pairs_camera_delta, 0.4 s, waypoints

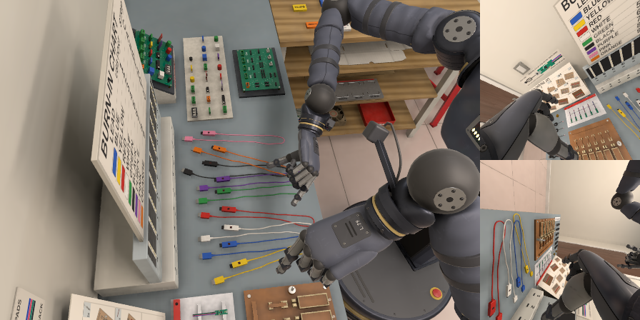R 104 56 923, -73 62 27, 45 74 -50, 72, tips 15 -12 123, 15 106 124, 6 44 75, -10 40 67, -21 39 60. L 116 147 572, -4 57 82, 95 -23 21, 69, tips 15 10 123, 15 -104 124, 6 -44 75, -10 -40 66, -21 -39 60. Base. Camera 992, 2 -53 -85

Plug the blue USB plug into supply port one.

R: position x=+0 y=+0 z=-1 rotation rx=+0.1 ry=-0.1 rz=+0.0 grip=-1 thumb thumb_x=+0 thumb_y=+0 thumb_z=+0 index index_x=+0 index_y=+0 index_z=+0 middle middle_x=+0 middle_y=-1 middle_z=+1 ring ring_x=+0 ring_y=+0 ring_z=+0 little little_x=+0 little_y=+0 little_z=+0 | L: position x=+20 y=+21 z=+38 rotation rx=-10.0 ry=+4.0 rz=+13.8 grip=-29 thumb thumb_x=+0 thumb_y=-20 thumb_z=+1 index index_x=+0 index_y=+22 index_z=+1 middle middle_x=+0 middle_y=+1 middle_z=+0 ring ring_x=+0 ring_y=+0 ring_z=+0 little little_x=+0 little_y=+0 little_z=+1
